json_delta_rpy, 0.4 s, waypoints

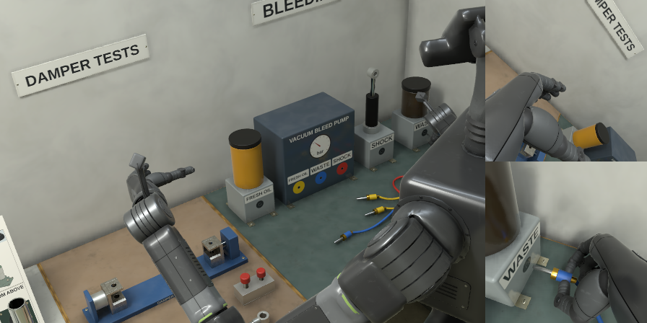R 359 -770 37, 41 -17 -89, -38 -93 0, 3, tips 18 34 106, 18 58 107, 6 46 62, -10 43 55, -22 42 50. L 589 140 387, 14 -97 -17, -96 -18 21, 96, tips 15 12 123, 21 -106 124, 4 -106 125, -13 -107 122, -28 -104 102. Base. Camera -274 889 1124, 55 -63 -54, -79 -61 -8

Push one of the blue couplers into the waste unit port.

{"right": {"position": {"x": 10.3, "y": -4.4, "z": 0.4}, "rotation": {"roll": 0.0, "pitch": -0.1, "yaw": 0.0}, "grip": 0.00, "thumb": {"thumb_x": 0.3, "thumb_y": 13.1, "thumb_z": -7.2}, "index": {"index_x": 2.9, "index_y": -13.7, "index_z": -8.0}, "middle": {"middle_x": 0.0, "middle_y": 0.0, "middle_z": 0.1}, "ring": {"ring_x": -0.1, "ring_y": 0.0, "ring_z": -0.1}, "little": {"little_x": 0.5, "little_y": 0.0, "little_z": 0.1}}, "left": {"position": {"x": -0.1, "y": 0.1, "z": 0.0}, "rotation": {"roll": 0.0, "pitch": -0.1, "yaw": 0.0}}}
